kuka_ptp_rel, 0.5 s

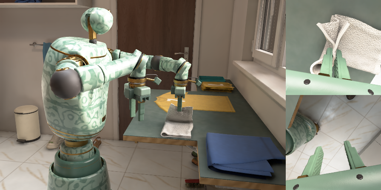R joints 109 73 -85 132 140 -120 55, 387 -303 950, -1 0 -100, 71 -70 -1, 44. L joints 98 7 -84 76 124 -122 109, 547 11 891, 0 8 -100, -1 -100 -8, 6. Torso joints 228. Base. Camera 559 -1251 1289, -15 96 -26, 99 16 1

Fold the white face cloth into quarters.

R: PTP_REL {A1 -0.05, A2 0.09, A3 0.02, A4 -0.01, A5 -0.04, A6 0.04, A7 -0.12}
L: PTP_REL {A1 0.29, A2 -0.92, A3 -0.33, A4 -0.97, A5 0.23, A6 -0.30, A7 0.23}
L: GRIP(0.0)
